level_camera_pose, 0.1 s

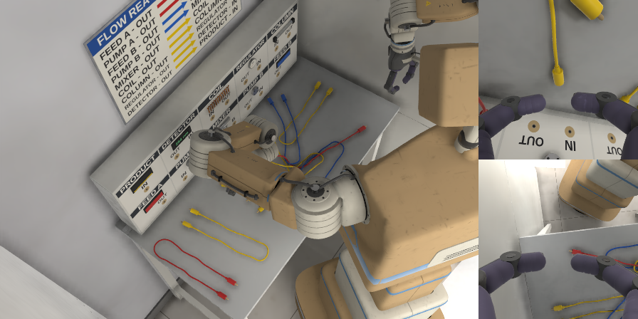R 366 1159 884, 14 98 -15, -73 0 -68, 22, tips 0 -20 130, 0 19 130. L -139 1336 699, -44 89 14, -24 4 -97, 23, tips 0 20 130, 0 -19 130. Base. Camera 1390, -7 86 50, 100 9 0
R591790471514598485427500432022t500500500i500500500 L465834425456589514476504403023t500500500i500500500 B500500500

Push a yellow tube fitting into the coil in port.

R591790471514598485427500432023i500501500 L464837423455589509482501402023t500501500
